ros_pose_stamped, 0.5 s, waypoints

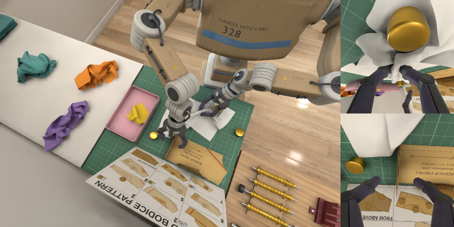R 569 -212 836, 36 -7 -93, 19 98 0, 61, tips 0 -39 146, 0 39 147. L 393 -107 802, 39 -52 -76, 80 60 0, 0, tips 0 6 148, 0 -9 148. Base. Camera 674 -141 1522, -32 -15 -94, -24 97 -7
right_pose: {position: {x: 0.5690, y: -0.2117, z: 0.8362}, orientation: {x: 0.096, y: 0.978, z: -0.020, w: 0.186}}
right_gripper: {position: 0.0614}
right_thumb: {thumb_x: 0.0000, thumb_y: -0.0392, thumb_z: 0.1457}
right_index: {index_x: 0.0000, index_y: 0.0387, index_z: 0.1466}
left_pose: {position: {x: 0.3934, y: -0.1070, z: 0.8019}, orientation: {x: 0.421, y: 0.840, z: -0.154, w: 0.307}}
left_gripper: {position: 0.0000}
left_thumb: {thumb_x: 0.0000, thumb_y: 0.0064, thumb_z: 0.1477}
left_index: {index_x: 0.0000, index_y: -0.0088, index_z: 0.1483}
base: {forward: 0.0000, left: 0.0000, turn_left: 0.000}

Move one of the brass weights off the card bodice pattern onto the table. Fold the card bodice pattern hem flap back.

right_pose: {position: {x: 0.5656, y: -0.2254, z: 0.8658}, orientation: {x: -0.022, y: 0.978, z: 0.010, w: 0.209}}
right_gripper: {position: 0.0621}
right_thumb: {thumb_x: 0.0000, thumb_y: -0.0395, thumb_z: 0.1456}
right_index: {index_x: 0.0000, index_y: 0.0394, index_z: 0.1466}
left_pose: {position: {x: 0.3934, y: -0.1068, z: 0.8020}, orientation: {x: 0.421, y: 0.840, z: -0.154, w: 0.307}}
left_gripper: {position: 0.0432}
left_thumb: {thumb_x: 0.0000, thumb_y: 0.0317, thumb_z: 0.1461}
left_index: {index_x: 0.0000, index_y: -0.0332, index_z: 0.1467}
